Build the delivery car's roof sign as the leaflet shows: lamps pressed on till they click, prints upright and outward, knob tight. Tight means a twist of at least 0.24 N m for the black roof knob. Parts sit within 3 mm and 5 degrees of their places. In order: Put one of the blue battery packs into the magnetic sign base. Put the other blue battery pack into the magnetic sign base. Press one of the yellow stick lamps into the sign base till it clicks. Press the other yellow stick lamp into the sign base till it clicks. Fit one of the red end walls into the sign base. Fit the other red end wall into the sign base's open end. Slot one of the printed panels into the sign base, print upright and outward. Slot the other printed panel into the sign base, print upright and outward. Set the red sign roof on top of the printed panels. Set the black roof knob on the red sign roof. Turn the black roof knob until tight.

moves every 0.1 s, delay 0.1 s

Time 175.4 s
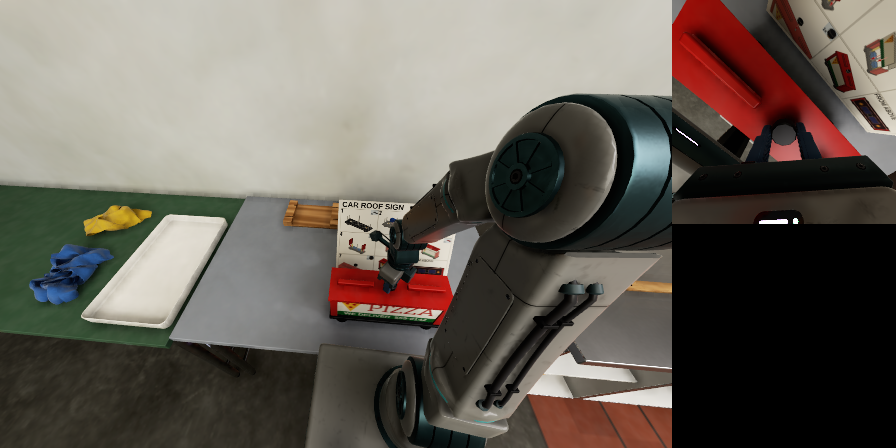C547 R539651329500600499578501563034e541519279

R500499502500559499500
R500500502500558499500
R500500502501558499500
R500500502501559499500
R500500501500559499500
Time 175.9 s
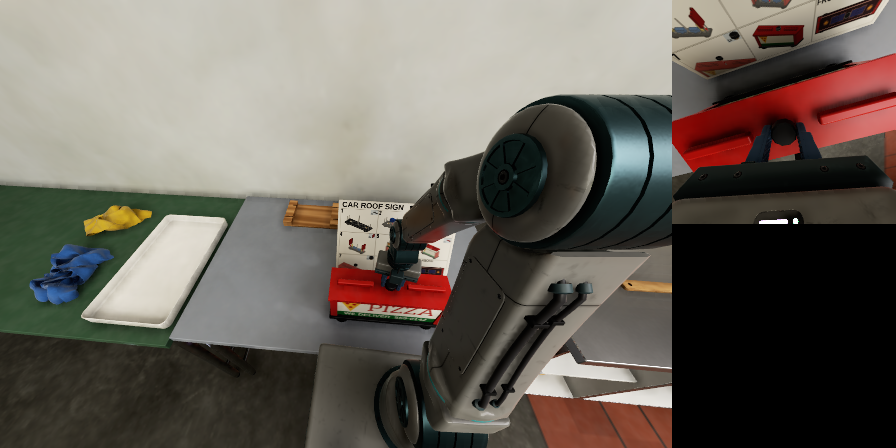C547 R539651329500600499592500460034e539519280

R500500501500559500500
R501500501500559499500
R501500501500559499500
R501500501500558500500
R500500501500558500500
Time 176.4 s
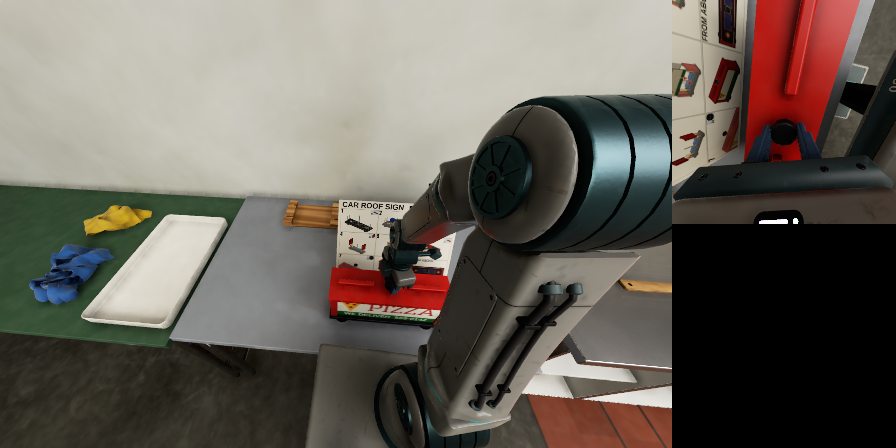C547 R540651329500600500506500400034e538519280

R500500501500559500500
R500500501500559500500
R500500501500559500500
R500500500500559500500
R500500500500553500500
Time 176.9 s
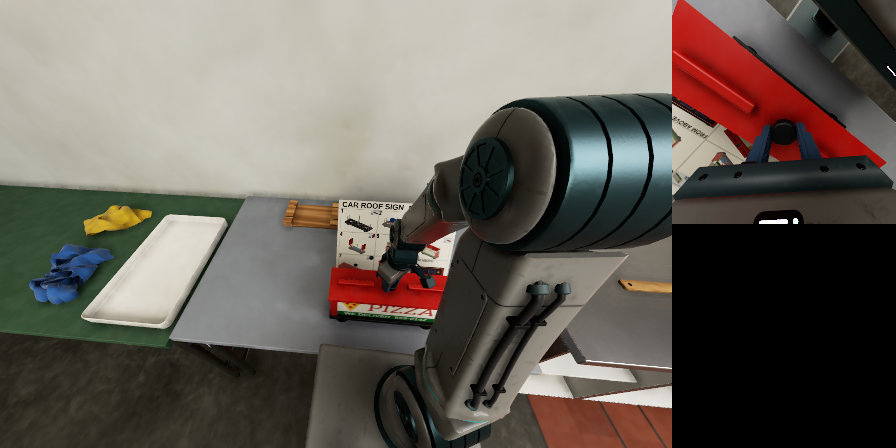C547 R539651329500600500414500449034e535519280

R500500500500532500500
R500500500500511500500
hold
hold
R500500500500500500511
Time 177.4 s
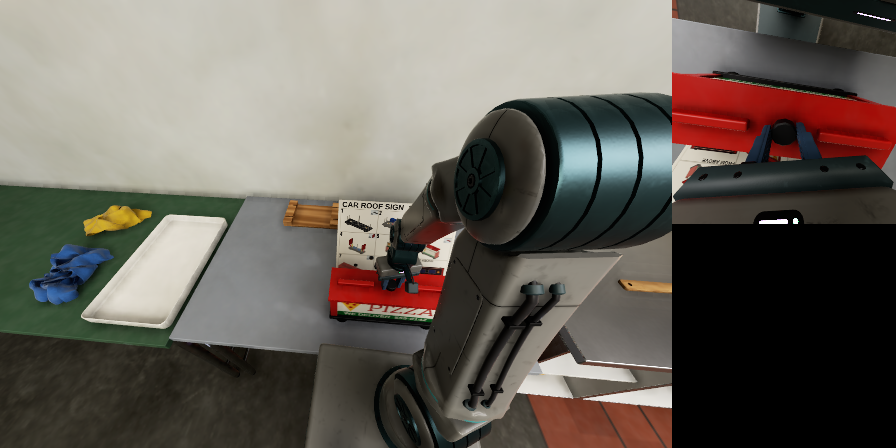C547 R539651329500600500401500486034e534519280

hold
hold
hold
R500500500500494500500
R500500500500473500500
R500499500500452500500
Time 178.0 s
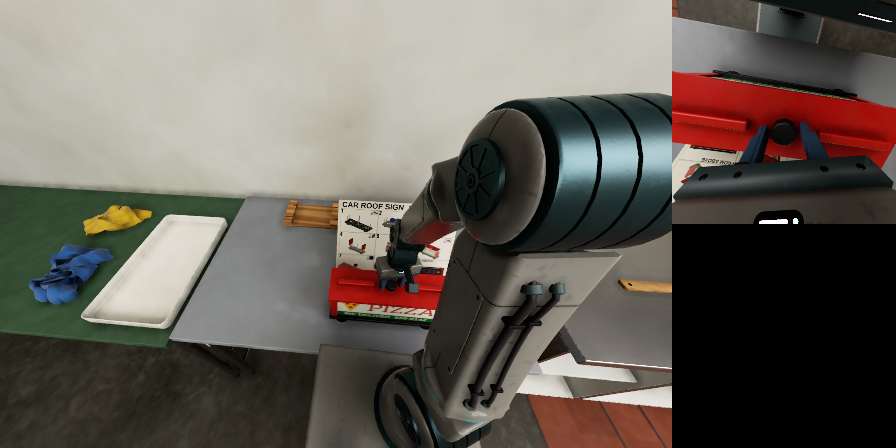C547 R539651329500600500402500483045e534519280

R501499500500443500500
R501500500500442500500
R501500500500442500500
R500500500500442500500
R500500500499441500500
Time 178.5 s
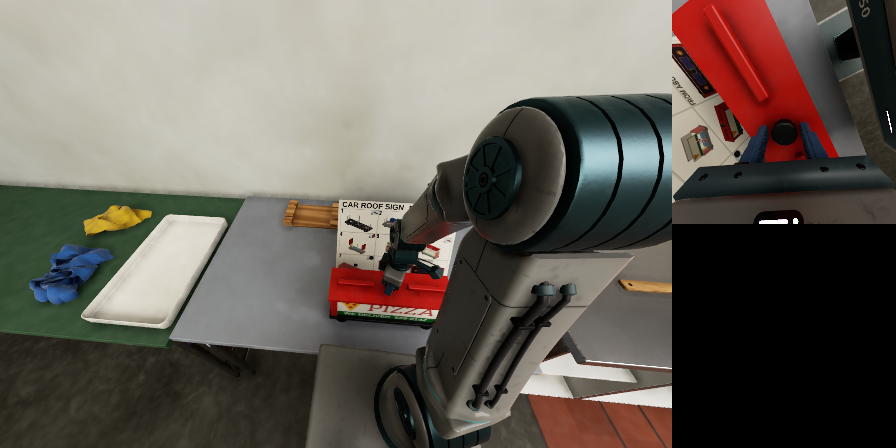C547 R540651329500600500461500408045e536519279

R500500501499441500500
R500500501500442500500
R500500500500442501500
R500500500500441500500
R500500500500441500500
